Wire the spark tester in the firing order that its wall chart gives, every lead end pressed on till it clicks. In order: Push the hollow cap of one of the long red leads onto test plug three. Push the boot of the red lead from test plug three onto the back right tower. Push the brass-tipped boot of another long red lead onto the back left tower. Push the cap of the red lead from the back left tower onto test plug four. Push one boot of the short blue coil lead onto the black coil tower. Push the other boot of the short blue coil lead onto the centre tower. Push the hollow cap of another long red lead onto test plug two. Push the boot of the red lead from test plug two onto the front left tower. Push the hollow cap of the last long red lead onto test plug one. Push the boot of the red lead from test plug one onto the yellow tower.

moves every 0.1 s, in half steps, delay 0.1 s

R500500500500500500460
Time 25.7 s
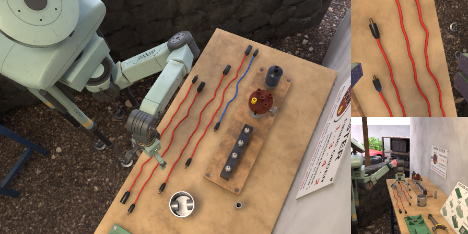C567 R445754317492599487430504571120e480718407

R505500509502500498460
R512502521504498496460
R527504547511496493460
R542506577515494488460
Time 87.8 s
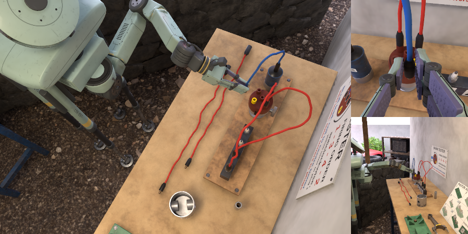C567 R533735375584542465462499408015e438731472

R561504478
R555508478
R538508482e530496479
R526506487
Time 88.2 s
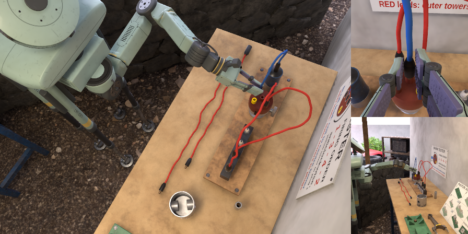C567 R544735371584540462458501409015e445734468

hold
R504502498500500500500
hold
hold
R500502500
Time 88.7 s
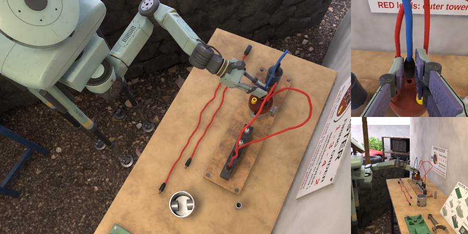C567 R547736369584540462458501409015e447733466

R500504500
R502508500
R502512500
R500518500
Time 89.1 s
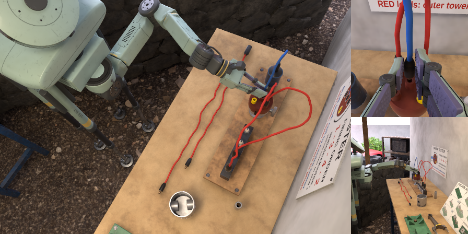C567 R547738370584540462459501409015e448734466

R500522500
R502526500
R502530500
R504530500
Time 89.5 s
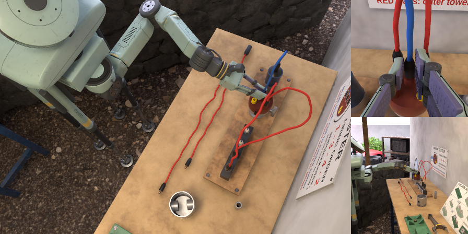C567 R547740369584538462458501409015e448737467

R504532500
hold
hold
R504512500
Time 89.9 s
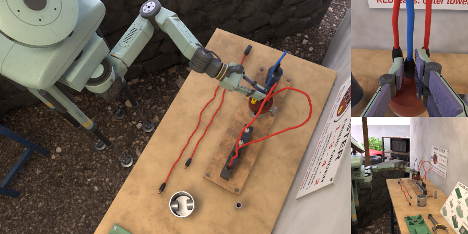C567 R547742369585537462458501409015e448739467

R502502500
R502498500
R502494502
hold
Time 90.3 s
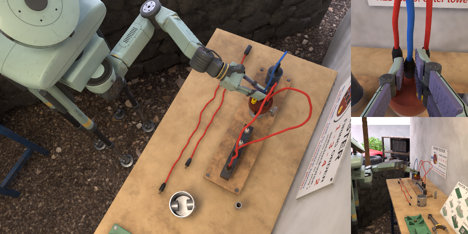C567 R547741369584540462458501409015e448738467

hold
R500500500500500500500
hold
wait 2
R500500500500500500510
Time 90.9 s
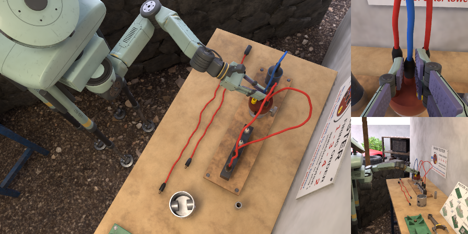C567 R547741369583540462458501409015e448737467

R500500500500500500509
hold
hold
R498500500
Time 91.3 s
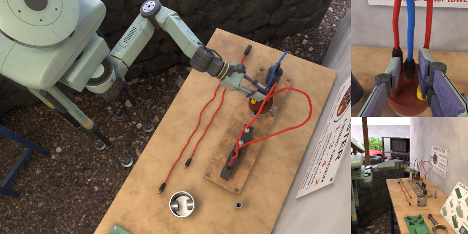C567 R547741369583540462458501409025e448737467

R494498503
R487494507500500498500
R474490515
R457488522
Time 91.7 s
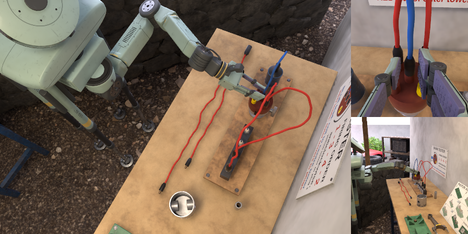C567 R545741370584540462458501409025e447737467

R446486530506502499500
R444486536512504499507
R459490546526508499500
R476498554541514496500e440452518
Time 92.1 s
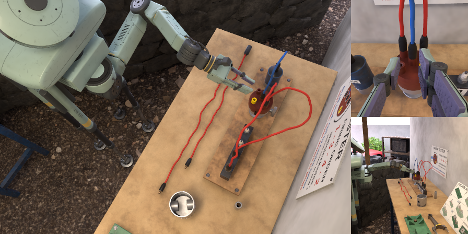C567 R534738378583542464456509411032e435734474

R495506562555520494500e445444510
R509512565563524493500
R517514568569526491500
R517516568571526492500
